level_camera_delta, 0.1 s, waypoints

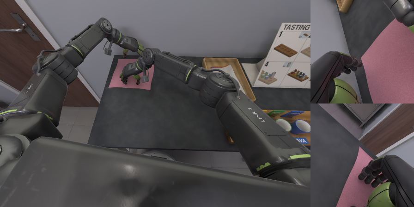R -134 520 436, -8 99 11, -99 -9 7, 51, tips 15 13 124, 21 79 126, 4 79 125, -13 79 122, -28 81 109. L -129 484 610, 1 95 33, -100 1 0, 96, tips 15 11 123, 21 -105 124, 4 -105 125, -12 -105 122, -28 -102 104. Base. Head 10 60. Camera 538, 0 87 50, 100 0 0

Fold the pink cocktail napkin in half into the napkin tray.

R496504500500499500487t501503500i500500500m500500500r500499500l500499500 L500500500t500500500i500500500m500500500l500498499 B500499500 E496499
